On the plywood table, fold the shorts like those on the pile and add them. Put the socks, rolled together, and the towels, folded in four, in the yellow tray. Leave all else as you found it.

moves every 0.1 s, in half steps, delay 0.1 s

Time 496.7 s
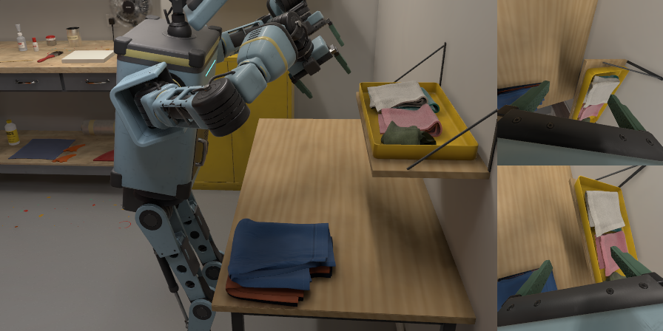C527 R548616589556576532582444491110e481600508 L556616661552580471582443491110e521609744

L495504503498500502500
L500500500
hold
B499500500
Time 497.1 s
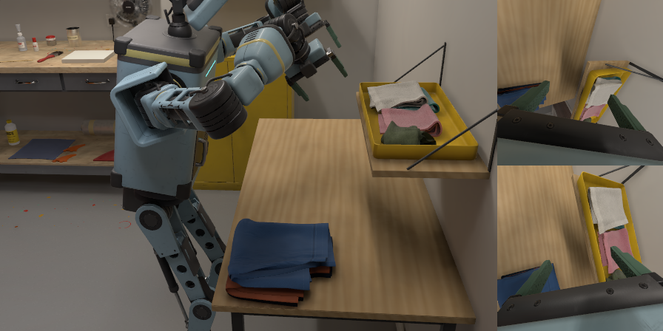C527 R547617588556577532582444491110e480600507 L556617662551580470582444491110e520610744

B493500500
B483500500
B470500499
B458500499
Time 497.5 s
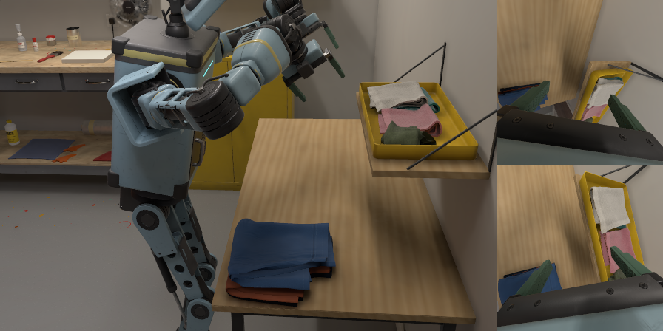C527 R542617589555577532583445491110e473600508 L550617662551581470583445491110e514610745

B449500499
B442500499
B438500499
B435500499
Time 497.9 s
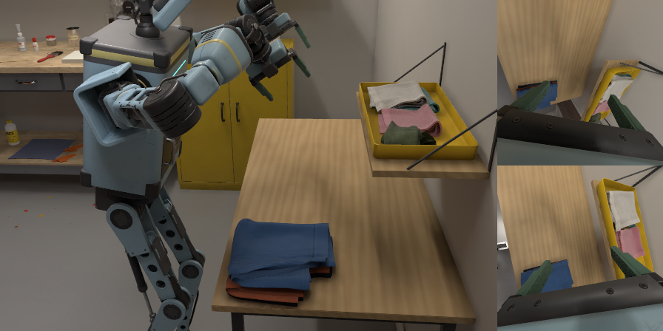C527 R516617591556577532582444490110e449600511 L525617665551580470582444491110e490610748

B436500499
B440501499
B446501499
B454500499
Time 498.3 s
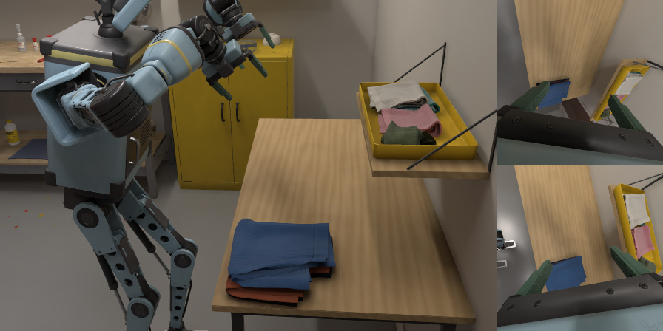C527 R489616594556577532582444490110e422600514 L498616668551580470582444491110e464610751

B465500499
B476500500
B489500500
hold
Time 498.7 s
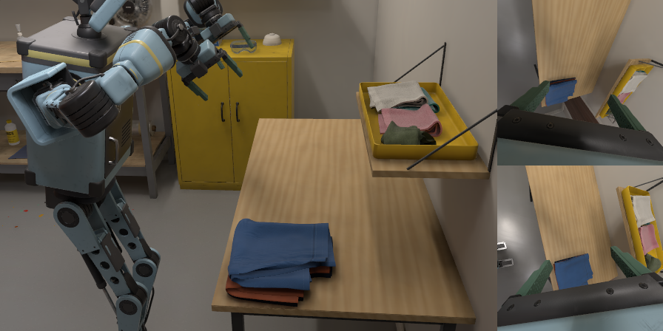C527 R478616595556576531582444490110e410600515 L486616669552580470582444490110e453610752

hold
hold
hold
hold
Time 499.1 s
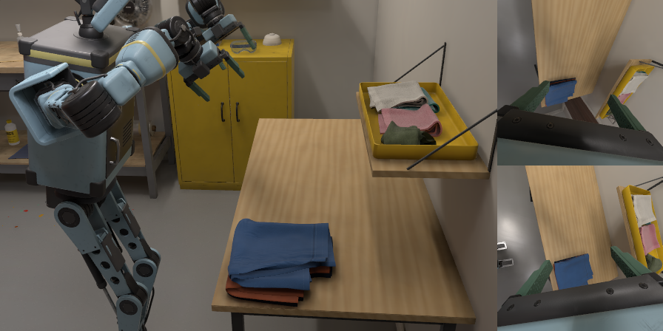C527 R479617595556577532582444490110e411600515 L488617669551580470582444490110e453610752

hold
hold
hold
hold
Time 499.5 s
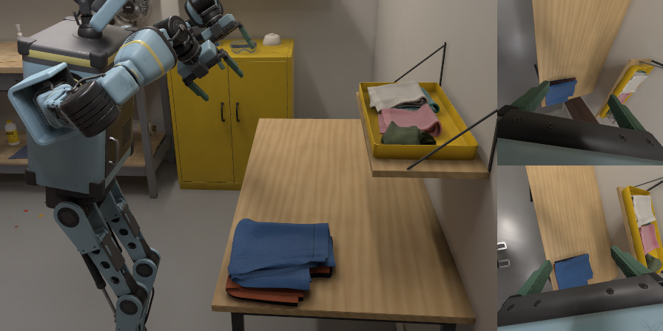C527 R479617595556577532582444490110e411600515 L488617669551580470582444490110e453610752

hold
hold
hold
hold
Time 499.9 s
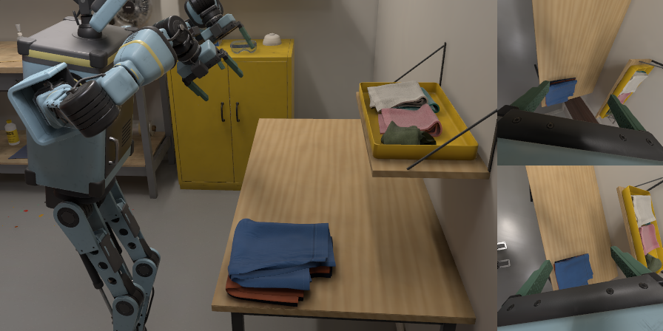C527 R479617595556577532582444490110e411600515 L488617669551580470582444490110e453610752

hold
hold
hold
hold
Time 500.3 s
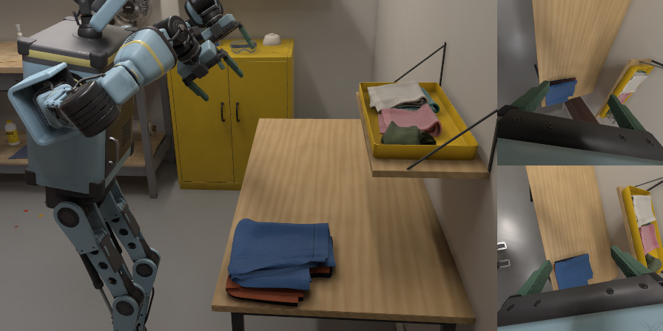C527 R479617595556577532582444490110e411600515 L488617669551580470582444490110e453610752

hold
hold
hold
hold
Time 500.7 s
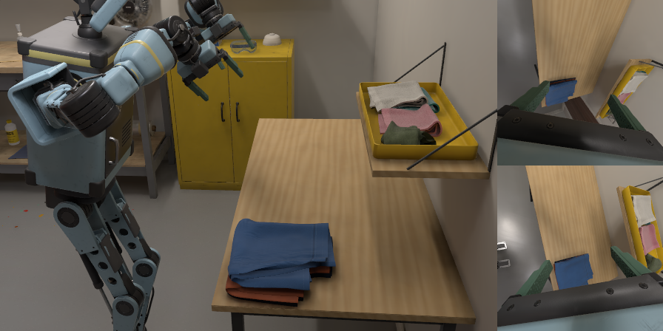C527 R479617595556577532582444490110e411600515 L488617669551580470582444490110e453610752

done
